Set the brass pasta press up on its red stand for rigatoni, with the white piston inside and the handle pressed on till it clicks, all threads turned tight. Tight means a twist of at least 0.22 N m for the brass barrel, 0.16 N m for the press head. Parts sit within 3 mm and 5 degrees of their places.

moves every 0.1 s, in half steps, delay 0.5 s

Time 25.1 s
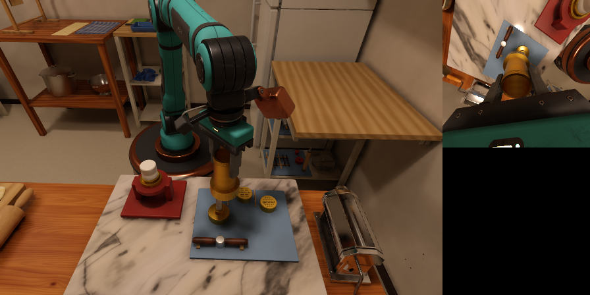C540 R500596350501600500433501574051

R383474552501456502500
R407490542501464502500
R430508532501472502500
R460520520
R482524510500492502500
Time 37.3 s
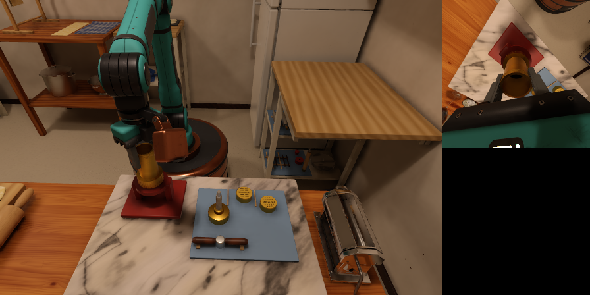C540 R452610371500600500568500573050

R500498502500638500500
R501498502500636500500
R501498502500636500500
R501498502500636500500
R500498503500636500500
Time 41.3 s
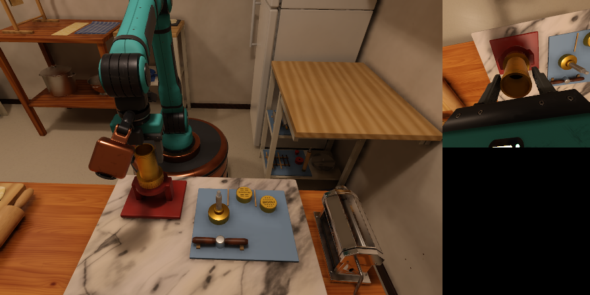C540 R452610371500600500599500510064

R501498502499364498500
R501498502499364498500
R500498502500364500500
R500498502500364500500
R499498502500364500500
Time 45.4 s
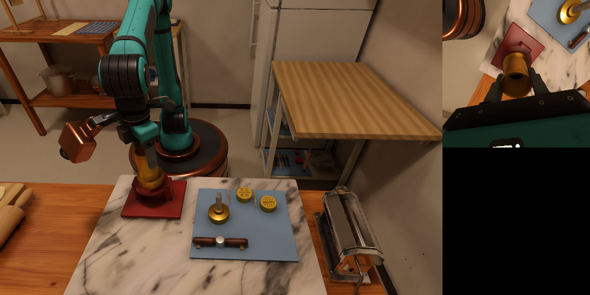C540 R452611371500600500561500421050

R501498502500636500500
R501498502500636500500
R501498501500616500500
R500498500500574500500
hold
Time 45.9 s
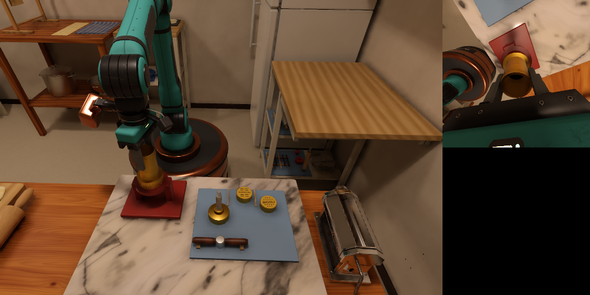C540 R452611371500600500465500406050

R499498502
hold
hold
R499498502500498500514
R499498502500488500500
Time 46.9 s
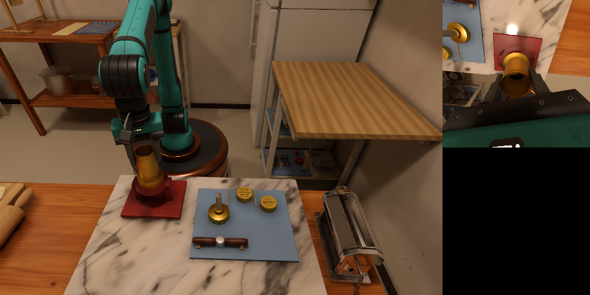C540 R452611371500600500404500473063

R500498500498370501500
R499498503498370501500
R499496503498370501500
R500496502500370500500
R500498502500376500500
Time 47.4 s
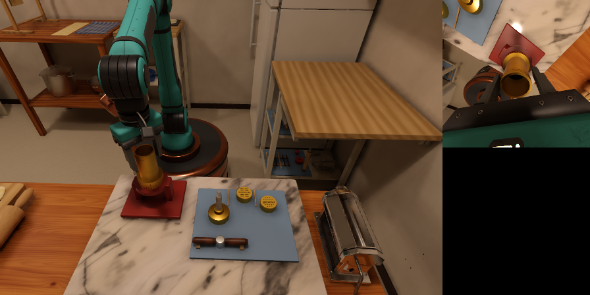C540 R452611371500600500436501423064

R499498502500412500500
hold
hold
hold
hold
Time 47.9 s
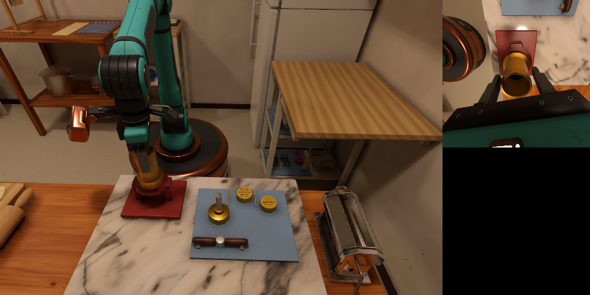C540 R452611371500600500527500404064

R500498503498502499460
R500498503498510499460
R500498503500546500460
R500498503500588500490
R501498503500620500490
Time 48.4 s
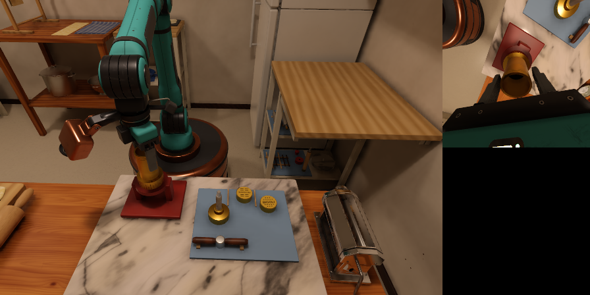C540 R452611371500600501561501421064

R501498503500630500490
R500498502500624500500
R500498502500614500500
R500498502500596500500
R501498502500580500500
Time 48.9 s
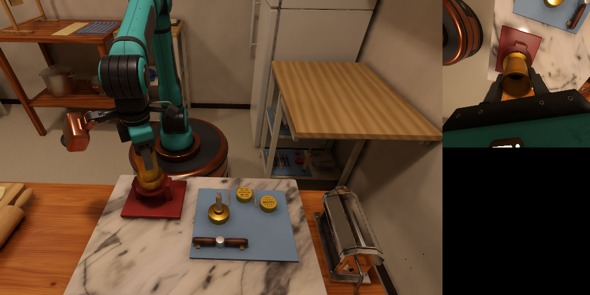C540 R452611371500600500534500406050

R501498502500560500500
R501498502500542500500
R501498502500524500500
hold
hold
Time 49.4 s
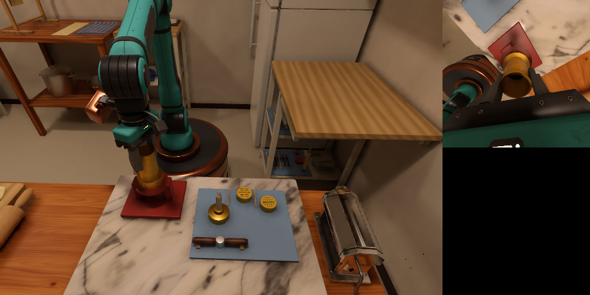C540 R452611371500600500452500412050

hold
R500498503500508500514
hold
hold
hold
R500496500
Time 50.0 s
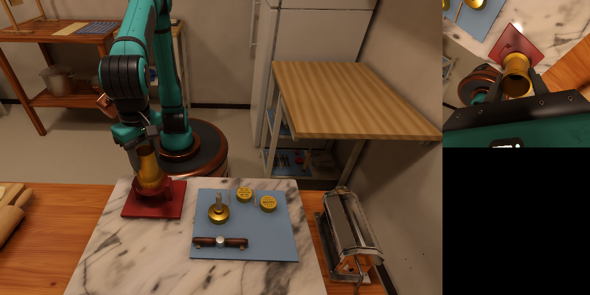C540 R452611371500600500435500424050

R500484500
R500470500
R500442503
R503420503500496500500
R514420498500474500500
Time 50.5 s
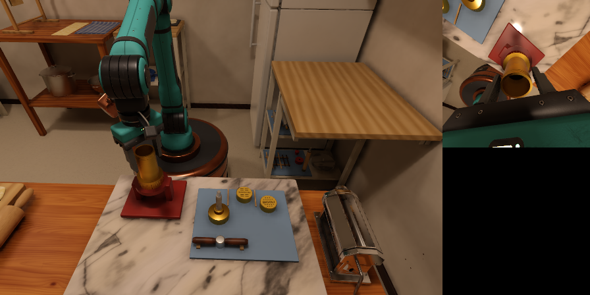C540 R452611371500600500433500426064

R532436490500444500500
R545470485500422500500
R552498483500410500500
R553516485500408500500
R554524484500406500500
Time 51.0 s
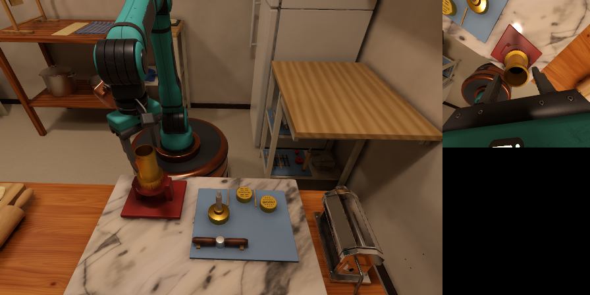C540 R452601371500600500433500425064

R554524484500406500500
R553526484498406500500
R553526484498408500500
R552526484498408498500
R552524485501408498500
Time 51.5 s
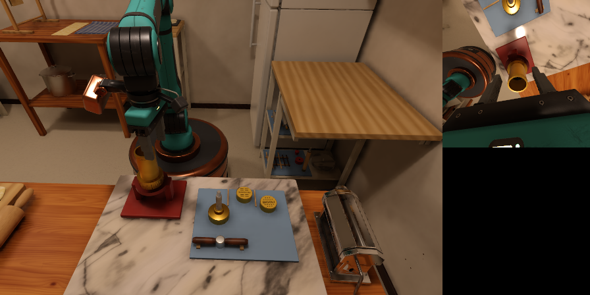C540 R462598368500600501486500401064

R551526484500406500500
R553526484498406499500
R552526483499406499500
R553524484499408498500
R553524483499408498500
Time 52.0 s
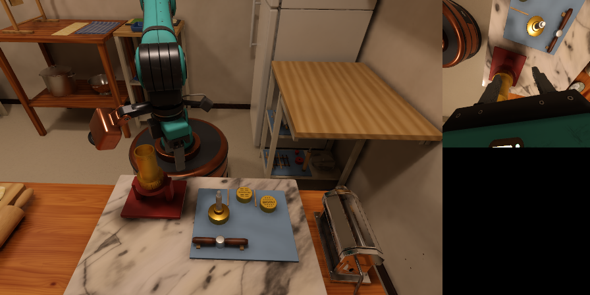C540 R473604364500600500553500415064

R553524483499408498500
R552524485500408498500
R549524485500412500500
R544522485500418500500
R538518488500432498500
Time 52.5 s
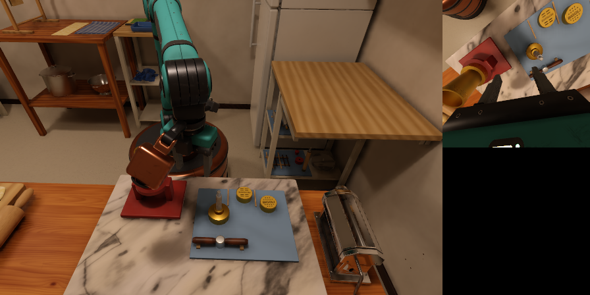C540 R485610360499600500595501469064

R529514492499444498500
R522510494499458497500
R518506496498468499500
R511502497500482500500
hold
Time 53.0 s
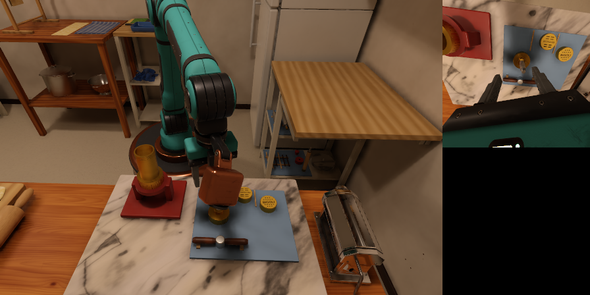C540 R496615356499600500594501533064

hold
hold
hold
hold
hold
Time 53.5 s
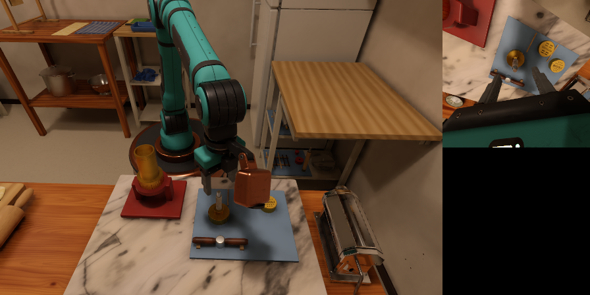C540 R500618355500600500582500557064

R496496502
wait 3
R497508500500500500472
R496520502
R494538501
R494552501
R494562501
R497564500
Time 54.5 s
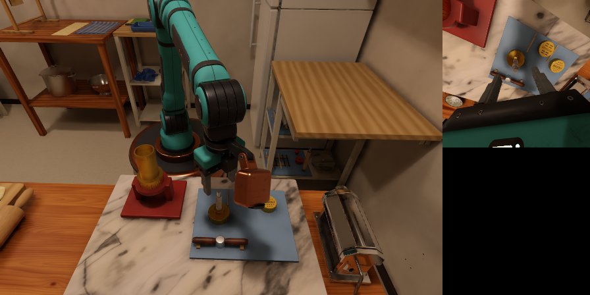C540 R500618355500600500582500557064

R498560503
R499554502
R499542502
R499530502
hold
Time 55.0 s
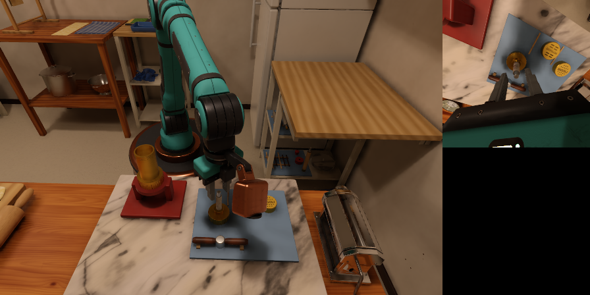C540 R499626354500600500582500557036

hold
hold
R499498502
hold
hold
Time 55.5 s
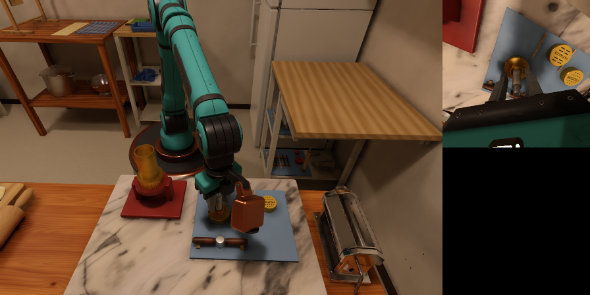C540 R499637354500600500582500557036

R497498500500500500464
hold
hold
R499496502
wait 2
R499490502
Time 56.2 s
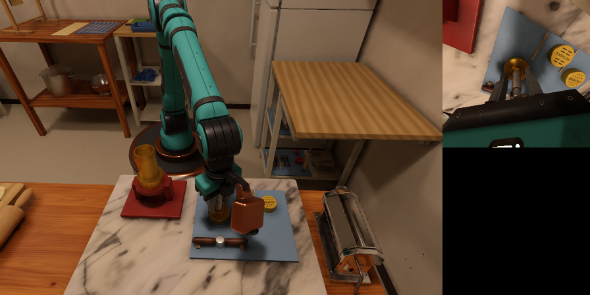C540 R499638354500600500582500557026

R499476502
R499454502
R498426503
R499398502
R499376502
R492364504498490499500
R483358507498476499500
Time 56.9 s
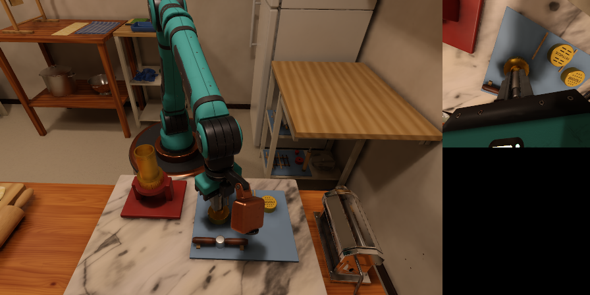C540 R499637354499600500582500557015

R466368513500454500500
R451388518500434500500
R442414520500420500500
R435434524501412499500
R434450524502410499500
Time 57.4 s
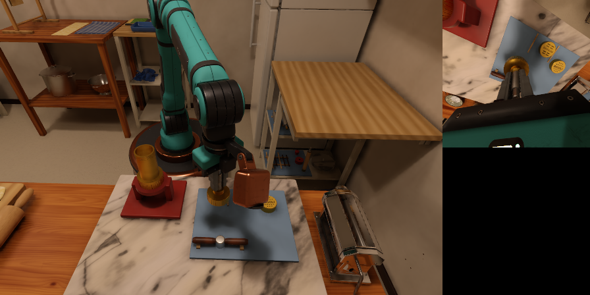C540 R499615355500600500580500559015

R436462524500408500500
R435466525500410500500
R436468526500410500500
R435472523500410502500
R437472522500408502500
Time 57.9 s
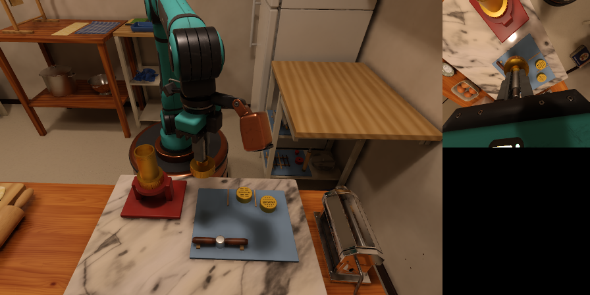C540 R488595358500600500540500592015

R436470524500408502500
R436470524502410501500
R435468525502410501500
R437470524502410501500
R439472522500412500500
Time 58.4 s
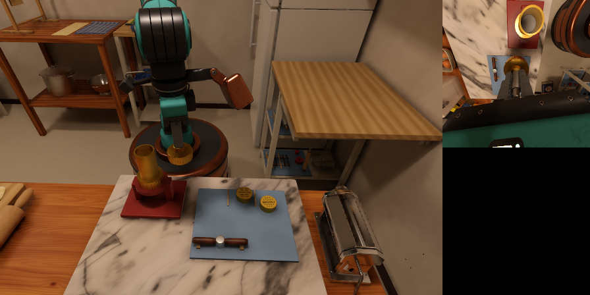C540 R475589363500600499474501596015

R443476522500418500500
R451486519500430500500
R461502516501446502500
R474516511501464502500
R485524506501480502500
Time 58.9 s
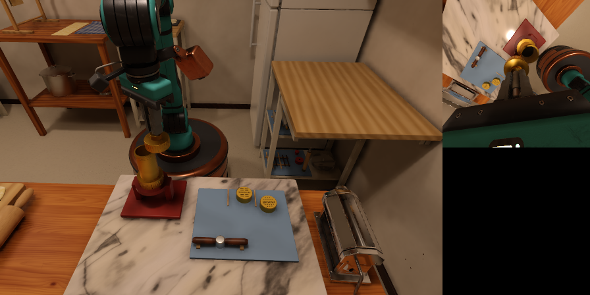C540 R461583368500600500419500559015

R495520503
hold
hold
hold
hold
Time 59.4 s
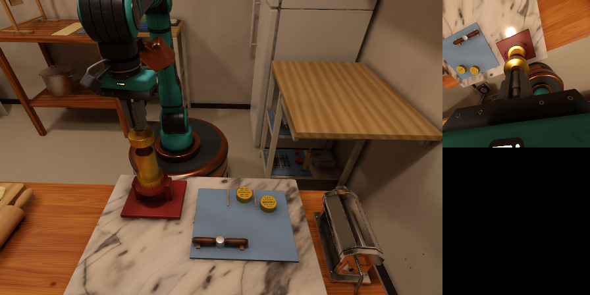C540 R452583371500600500402500519015

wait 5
R503496504
hold
hold
hold
hold
R500506500
R500516500
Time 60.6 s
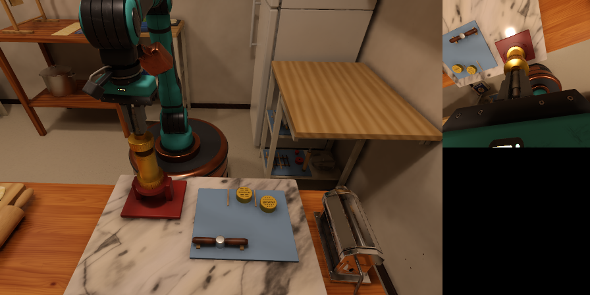C540 R452586371500600500401500517015

R500524500
R500524502
R500520502
R500516502
R498508502500502500500
R500502502500512498500
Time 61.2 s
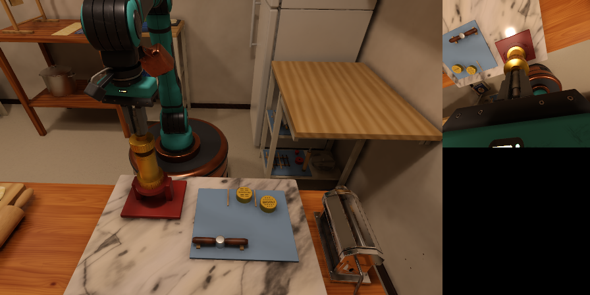C540 R452587371500600500401500517015

R500498502500550500500
R500498502500592500500
R501498502500622500500
R501500502500632500500
R499500503500636500500
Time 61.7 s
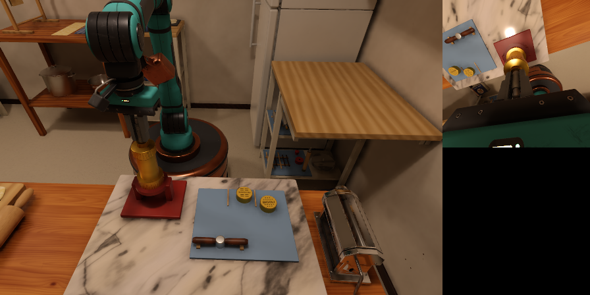C540 R452592371500600500401500517015

R500498503500636500500
R501500503500636500500
R501500503500636500500
R502500502500638500500
R500500502500638500500
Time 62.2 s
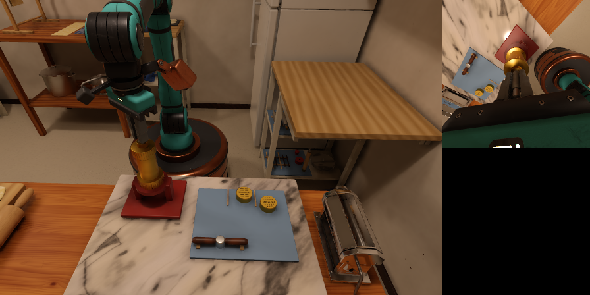C540 R452592371500600500430500572015

R500500502500638500500
R502500504500636500500
R502500503500636500500
R503500503500636500500
R501500503500636500500
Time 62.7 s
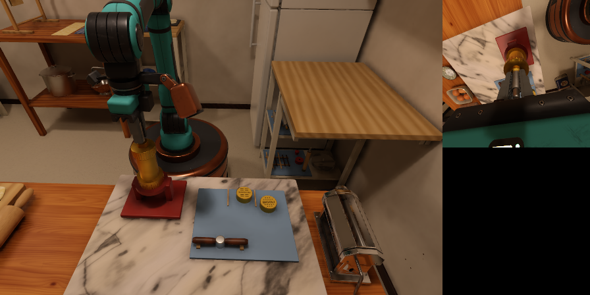C540 R452592371500600500524500597015

R501500503500638500500
R502500502500638500500
R502500502500638500500
R503500501500636500500
R503500501500636500500
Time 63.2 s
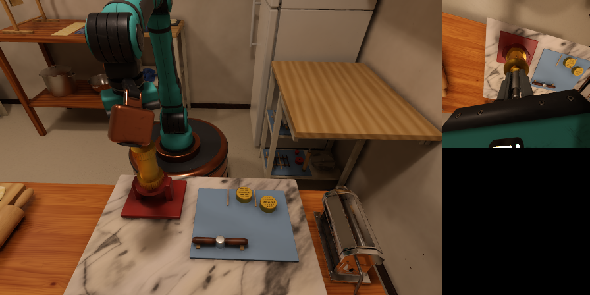C540 R452592371500600500595500531015

R501498502500636500500
R502498501500636500500
R502500501500636500500
R502500501500638500500
R502500500500638500500
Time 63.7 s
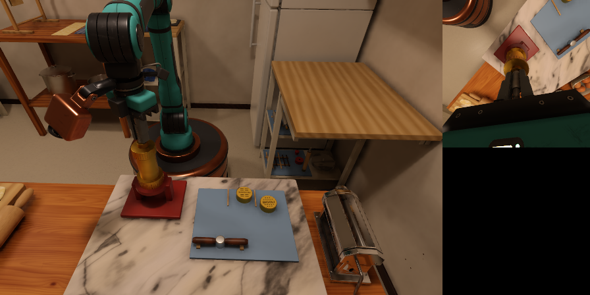C540 R452592371500600500576500435015

R500500500500638500500
R501500502500636500500
R501500502500636500500
R501500501500616500500
R502498501500574500500
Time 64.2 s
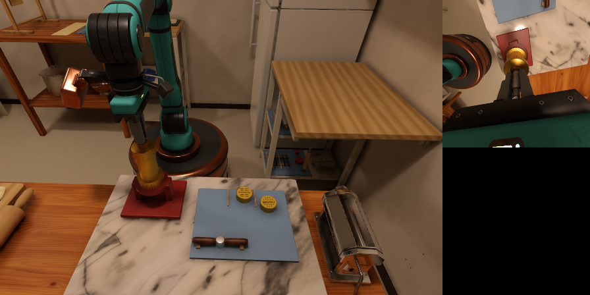C540 R452593371500600500485500401015

hold
hold
hold
hold
R501500502500498500514
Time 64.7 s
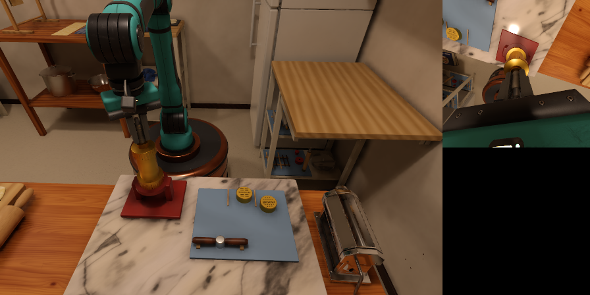C540 R452593371500600500409500459015

R501500502500488500500
R499500502500450500500
R499498502500408500500
R499498502500378500500
R499498502500366500500
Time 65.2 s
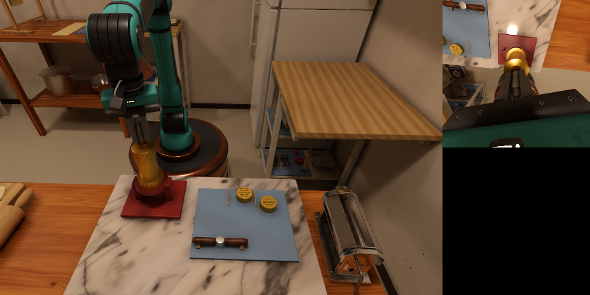C540 R452593371500600500404500473015

R500498503500364500500
R500496503500362500500
R501496502500362500500
R501496502498362501500
R500498502498364500500
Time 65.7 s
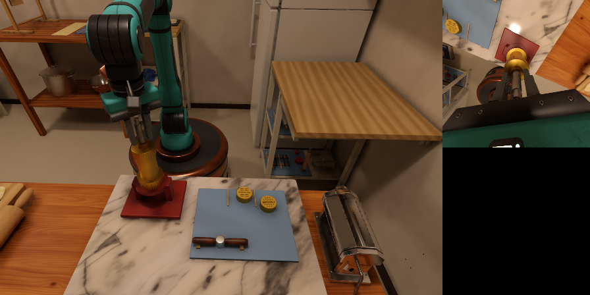C540 R452593371500600500424500435029

R500498502498364500500
R499498502500364500500
R499498502500364500500
R500498503499364499500
R499496503499362498500
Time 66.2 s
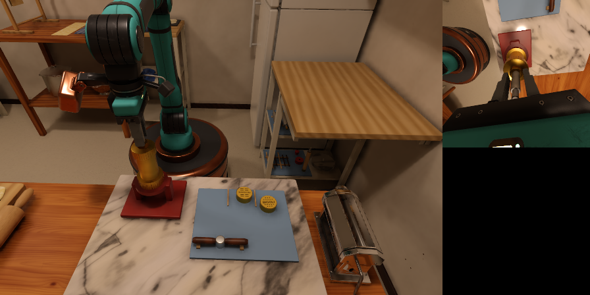C540 R452593371500600501515501401029

R499496503499362498500
R500496502500362500500
R500498502498364500500
R500498502498364500500
R498498504501364498500
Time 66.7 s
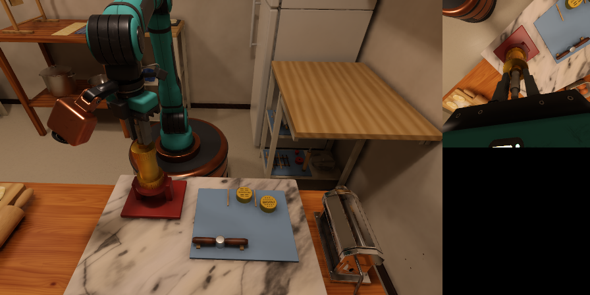C540 R452593371500600501592501461029

R499498502501364498500
R499498501501364499500
R501496502500362500500
R501496502500362500500
R500496502500362500500
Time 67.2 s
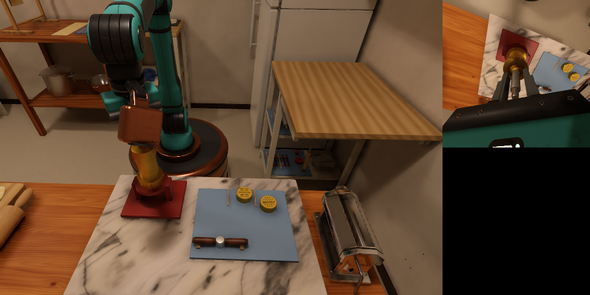C540 R452593371499600500582501558029

R500498502502364500500
R499498502502364501500
R501498503500364500500
R500498503500364500500
R500496503500384500500
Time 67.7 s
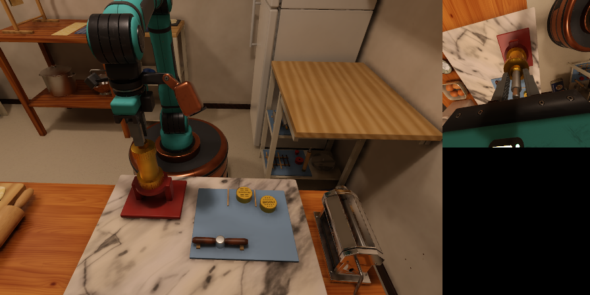C540 R452593371500600500494500600029

R499498503501426502500
hold
R500498502
R500496502500498500500
hold
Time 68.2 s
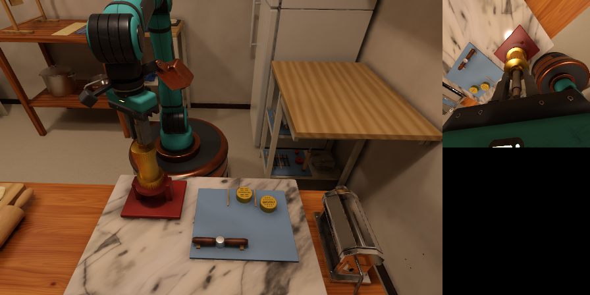C540 R452593371500600499412500547029

hold
R500498502500504500471
R500498502500512500500
R500498502500550500500
R500498502500592500500
